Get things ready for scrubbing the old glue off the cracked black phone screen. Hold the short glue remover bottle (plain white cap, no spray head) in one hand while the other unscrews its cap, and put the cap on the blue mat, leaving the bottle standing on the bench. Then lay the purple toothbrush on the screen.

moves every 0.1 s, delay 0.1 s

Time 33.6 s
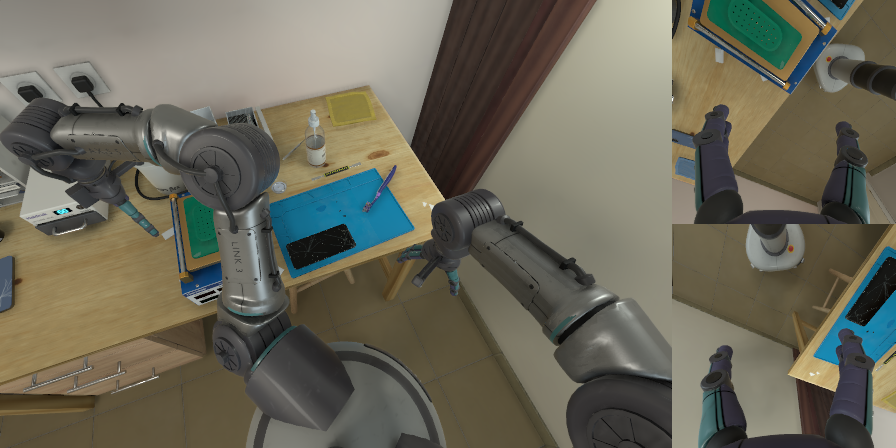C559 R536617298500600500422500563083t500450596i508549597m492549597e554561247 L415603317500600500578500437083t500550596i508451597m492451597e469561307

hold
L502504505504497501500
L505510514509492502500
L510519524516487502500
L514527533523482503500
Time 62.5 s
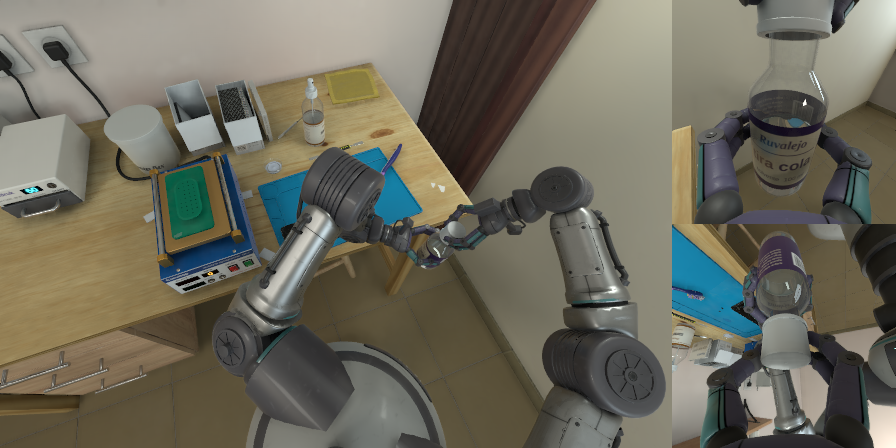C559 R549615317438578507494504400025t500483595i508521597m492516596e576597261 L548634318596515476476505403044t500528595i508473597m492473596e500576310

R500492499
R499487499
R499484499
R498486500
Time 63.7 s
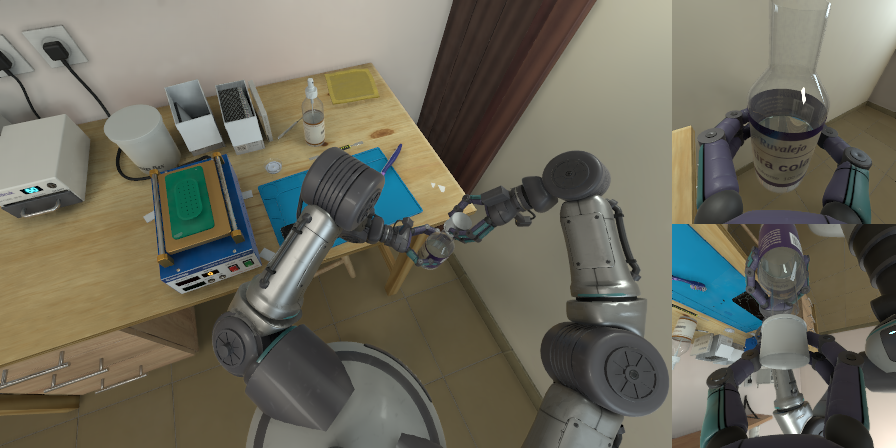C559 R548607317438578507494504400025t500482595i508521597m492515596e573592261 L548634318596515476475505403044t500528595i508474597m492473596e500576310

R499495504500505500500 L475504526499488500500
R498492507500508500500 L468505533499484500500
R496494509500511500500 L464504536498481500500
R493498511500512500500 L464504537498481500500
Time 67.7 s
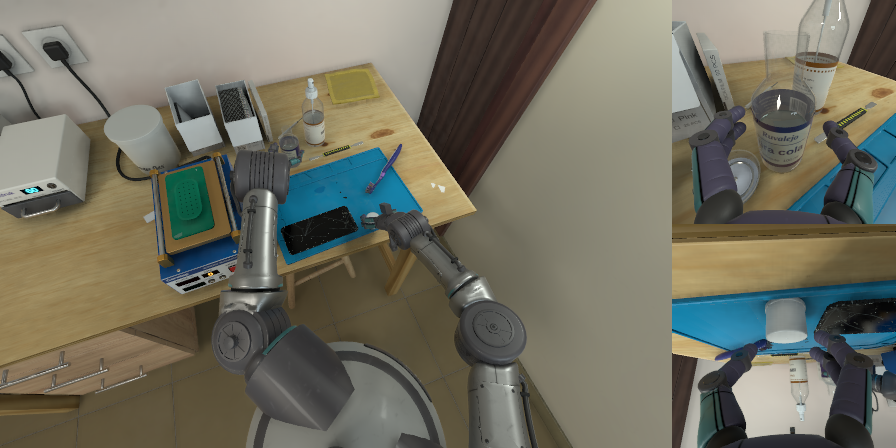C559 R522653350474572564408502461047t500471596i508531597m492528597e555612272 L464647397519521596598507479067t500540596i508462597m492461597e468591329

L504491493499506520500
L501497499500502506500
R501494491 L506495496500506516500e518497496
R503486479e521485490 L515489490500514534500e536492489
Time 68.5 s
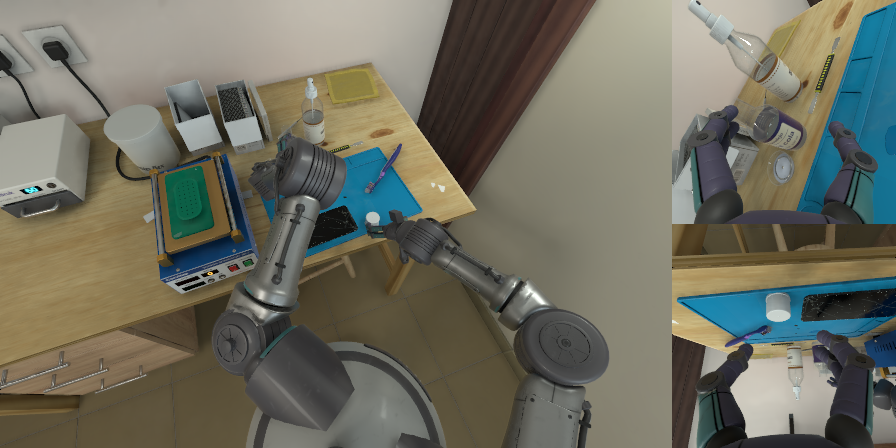C559 R524642336474572564408502461052t500468596i508532597m492531596e569599266 L473638388524541588547574452074t500544596i508458597m492457597e490582320

R503489472 L535497495502527542500
R502490477 L537499497502529541500
R502492483500500500500 L538501499502531539500
R501494488 L540503500503533538500
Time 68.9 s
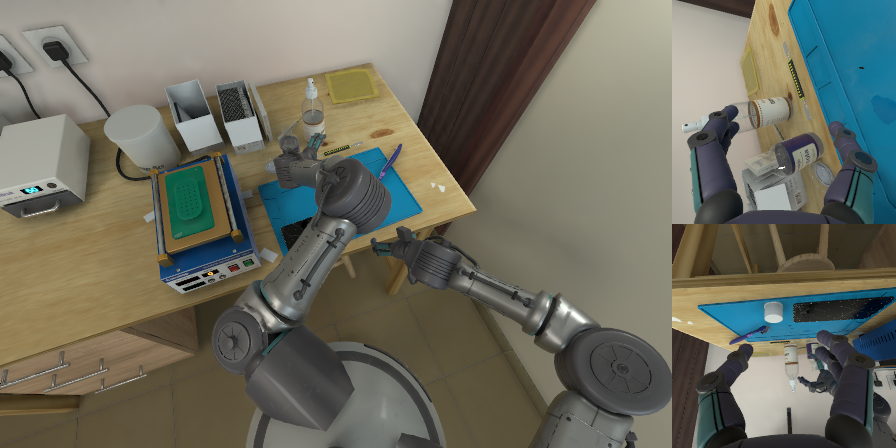C559 R525637324474572564408501461052t500468596i508532597m492531596e576593259 L488637385527556579475583450074t500544596i508458597m492457597e505585313

R501496493 L540504502503534537500
R500498497 L540505504503535535500e513517494
R500499499 L540506504503537533500e509519499
L540507504504539532500
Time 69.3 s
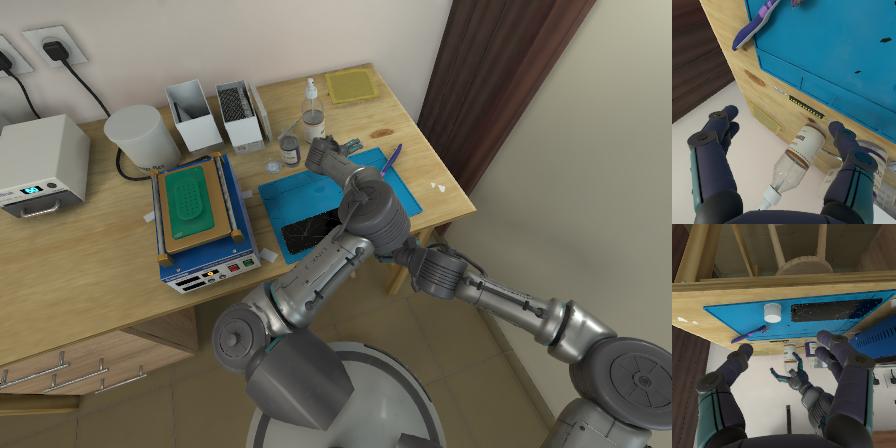C559 R526635321474572564408501461052t500468596i508532597m492531596e578592257 L505639386529569567418554481074t500544596i508458597m492457597e512591309

L539506504504540530500
L536504504503539527500
L530502502503531520500
L523500500502522513500
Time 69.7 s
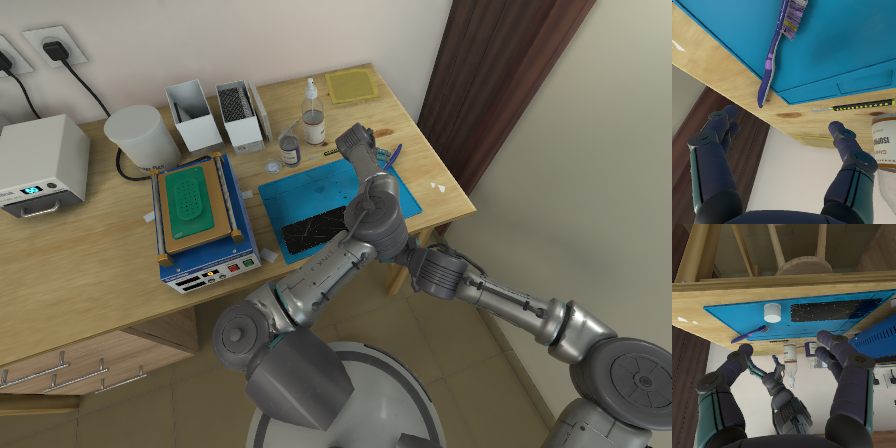C559 R526635320474572564408501461052t500468596i508532597m492531596e578591257 L522642388531579552407512536074t500544596i508458597m492457597e513598311

L513499499501512507500
hold
hold
hold
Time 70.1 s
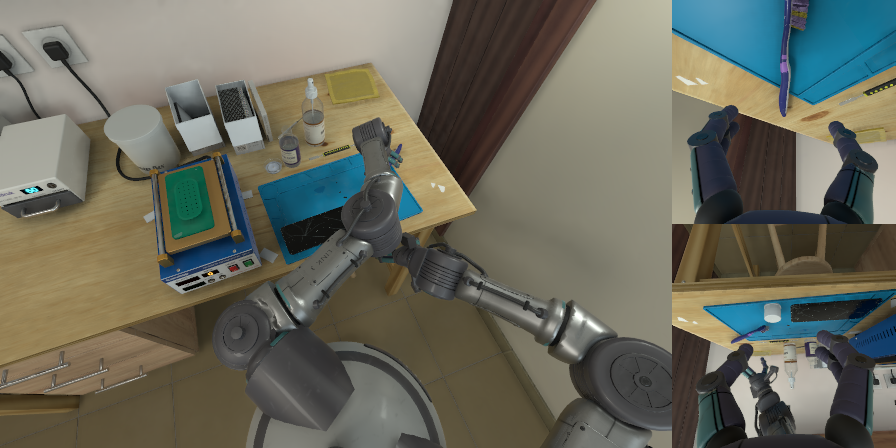C559 R526635320474572564408501461052t500468596i508532597m492531596e578591257 L528642388531582547416500554074t500544596i508458597m492457597e512600312

L501502500t500495500i500503500m500504500
L502506501t500493500i500505500m500506500
L502509503500499500500i500505500
L502510503i500505500m500506500
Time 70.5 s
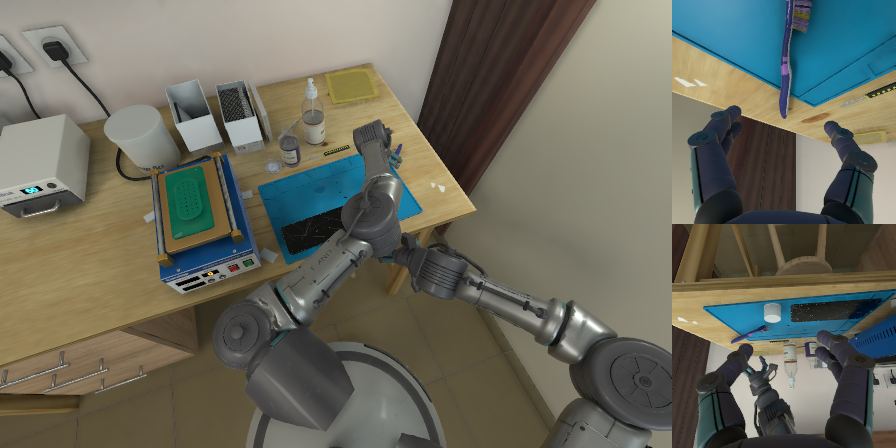C559 R526635320474572564408501461052t500468596i508532597m492531596e578592257 L528643388531582548416500554068t500540596i508460597m492460597e512601312

L502511503i500505500m500506500
L503512503500499500500t500499500i500505500m500506500
L503512503t500498500i500505500m500506500
L502512503t500497500i500505500m500506500
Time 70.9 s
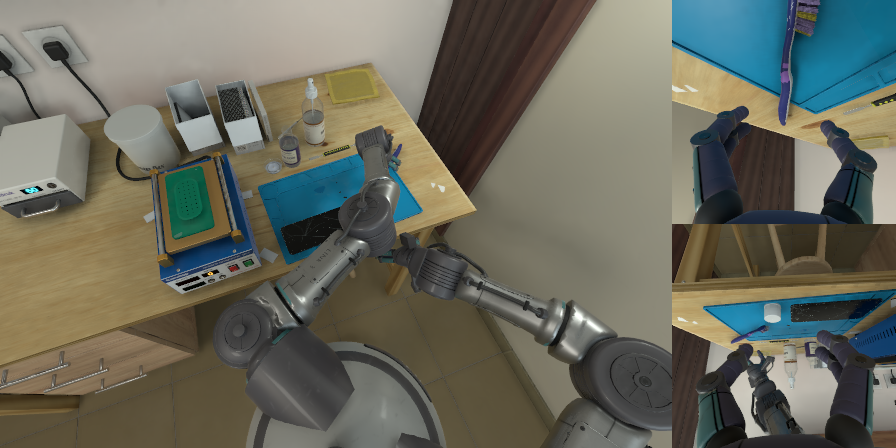C559 R526635320474572564408501461052t500468596i508532597m492531596e578592257 L530649389530583548415500553057t500536596i508467597m492468596e511604314

L502512504499499500500t500496500i500505500m500505500
L503512504t500496500i500505500m500505500
L503512504500499500500t500496500i500505500m500505500
L503512503t500496500i500505500m500505500
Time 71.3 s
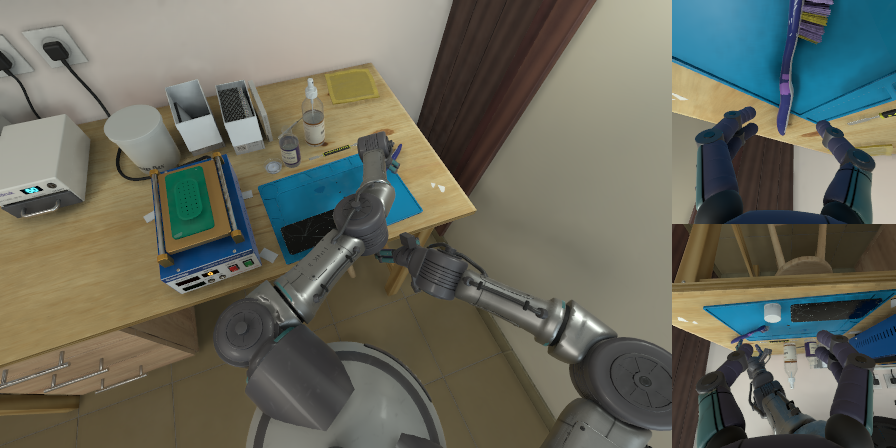C559 R526635320474572564408501461052t500468596i508532597m492531596e578592257 L531654391529583547415500552047t500532596i508473597m492474596e508609317

L502511502500499500500t500496500i500505500m500505500
L502509502t500496500i500505500m500505500
L501508502t500495500i500505500m500505500
L501507502t500495500i500505500m500505500
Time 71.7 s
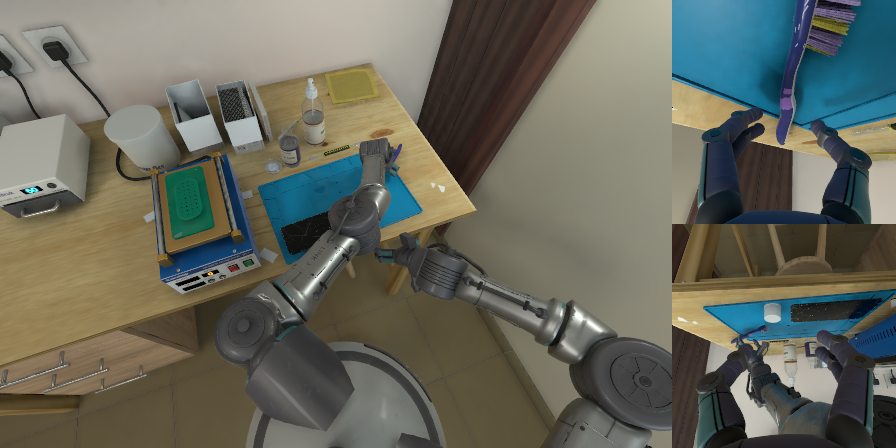C559 R526635320474572564408501461052t500468596i508532597m492531596e578592257 L532658392529583548414500551037t500528596i508478597m492480597e506612319

L501506501499499501500t500495500i500505500m500505500
L501504501t500495500i500505500m500505500
L500502501500500500500t500495500i500505500m500504500
Lt500496500i500505500m500505500
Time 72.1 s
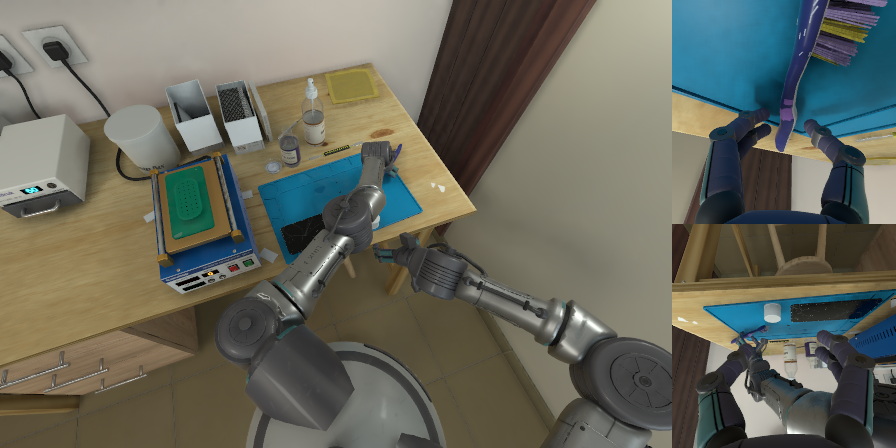C559 R526635320474572564408501461052t500468596i508532597m492531596e578592257 L532661393528584547414500550025t500522596i508484597m492485597e503615320

Lt500496500i500505500m500505500
Lt500496500i500505500m500505500
Lt500496500i500505500m500505500
Lt500496500i500505500m500505500
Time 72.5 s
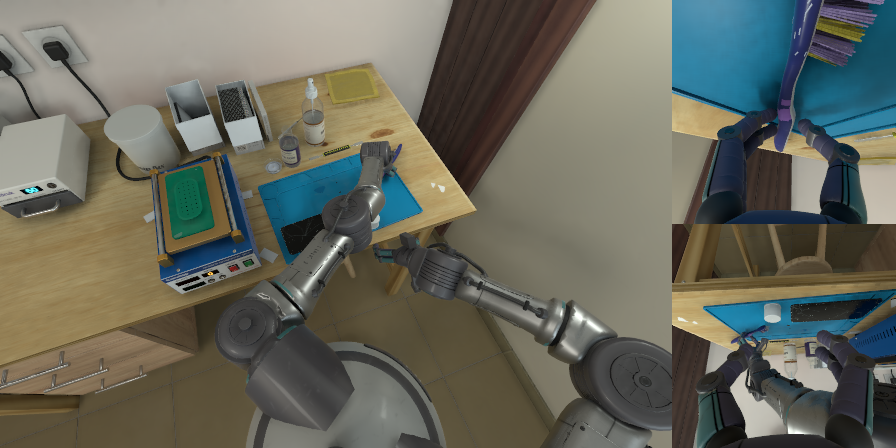C559 R526635320474572564408501461052t500468596i508532597m492531596e578592257 L532661393528583548414500551015t500517596i508489597m492491597e503615321

Lt500496500i500505500m500505500
Lt500496500i500505500m500505500
Lt500499500i500502499m500501499
Lt500493497i500506497m500506497
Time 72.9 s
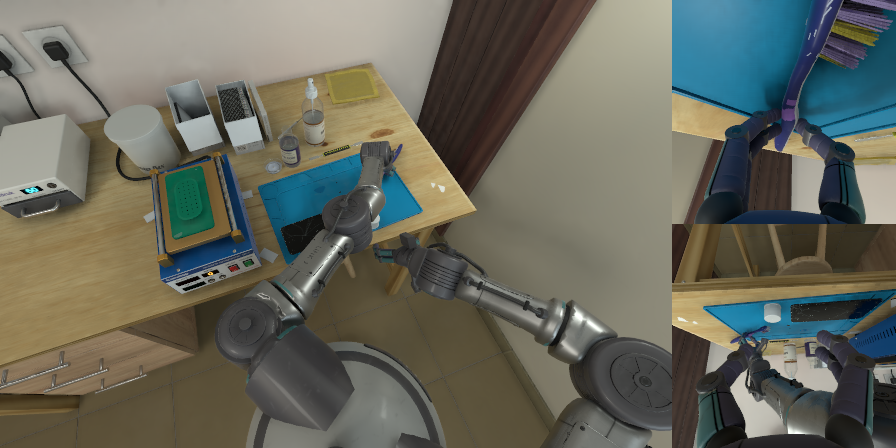C559 R526635321474572564408501461052t500468596i508532597m492531596e578592257 L532661393528583548414500551009t500514596i508493598m492494598e503615321

Lt500487494i500510494m500510494
Lt500484492i500513493m500512494
L500500499t500485493i500512494
hold
